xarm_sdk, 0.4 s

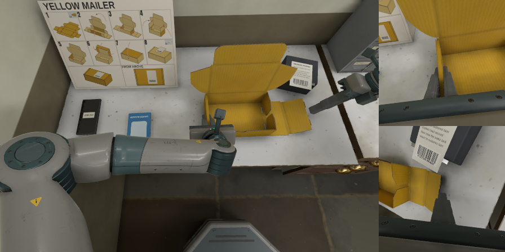R 682 -229 47, -1 42 -91, 2 -91 -42, 0. L 663 153 28, 71 2 -71, 3 -100 0, 9. Base. Camera 383 211 636, 38 1 -92, -1 -100 -1
right.set_servo_cartesian([682.2, -229.1, 46.6, -154.9, 0.1, 1.4])
right.set_gripper_position(0)
left.set_servo_cartesian([663.4, 153.3, 27.7, -179.7, -45.1, 1.3])
left.set_gripper_position(60)
base.move(0.0, 0.0, 0.0)

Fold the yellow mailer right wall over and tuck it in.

right.set_servo_cartesian([683.8, -224.4, 22.9, -154.7, -0.1, 1.4])
right.set_gripper_position(2)
left.set_servo_cartesian([663.2, 153.3, 24.1, -179.7, -45.3, 1.2])
left.set_gripper_position(3)
base.move(0.2, 0.0, 0.0)
